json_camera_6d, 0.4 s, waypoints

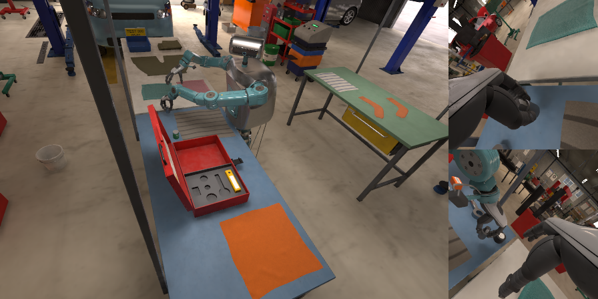R -375 -508 1672, -23 78 59, -77 22 -60, 96, tips 15 -12 123, 21 106 124, 4 106 125. L -427 -310 1664, -9 72 68, 92 33 -23, 22, tips 15 -27 124, 21 -62 125, 4 -65 125. Base. Camera 1030, 9 -72 -68
{"right": {"position": [-0.375, -0.508, 1.672], "rotation": [0.594, 0.591, -0.545, -0.770, 0.223, -0.597], "gripper": 0.096, "thumb": [0.015, -0.012, 0.123], "index": [0.021, 0.106, 0.124], "middle": [0.004, 0.106, 0.125]}, "left": {"position": [-0.427, -0.310, 1.664], "rotation": [0.393, -0.606, 0.692, 0.915, 0.332, -0.229], "gripper": 0.022, "thumb": [0.015, -0.027, 0.124], "index": [0.021, -0.062, 0.125], "middle": [0.004, -0.065, 0.125]}, "base": [0.000, 0.000, 0.000]}

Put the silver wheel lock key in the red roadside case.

{"right": {"position": [-0.374, -0.508, 1.672], "rotation": [0.595, 0.592, -0.544, -0.770, 0.223, -0.598], "gripper": 0.096, "thumb": [0.015, -0.012, 0.123], "index": [0.021, 0.106, 0.124], "middle": [0.004, 0.106, 0.125]}, "left": {"position": [-0.387, -0.290, 1.586], "rotation": [0.321, -0.632, 0.705, 0.943, 0.283, -0.176], "gripper": 0.006, "thumb": [0.018, -0.053, 0.115], "index": [0.020, -0.044, 0.118], "middle": [0.004, -0.055, 0.121]}, "base": [0.000, 0.000, 0.000]}
